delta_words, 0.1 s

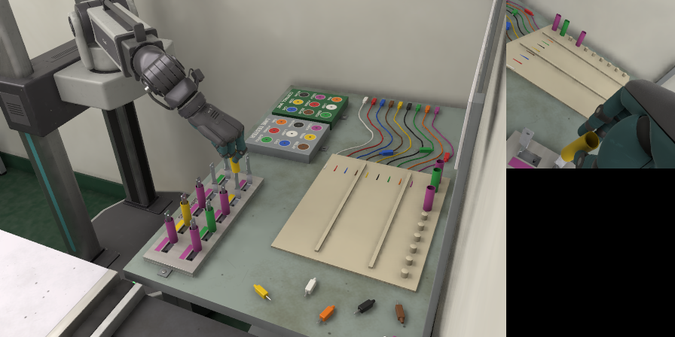R -87 578 883, 8 99 14, 89 -1 -45, 12, tips 14 32 122, 24 60 122, 6 58 123, -8 29 64, -17 31 57. Base. Camera 1517, -4 57 82, 100 7 0

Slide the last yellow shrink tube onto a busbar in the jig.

R right 1 down 7 away 2 tipnear 3 tipleft 1 close 12t500507498i499497499m501496499r500500499l501500501 B500500500
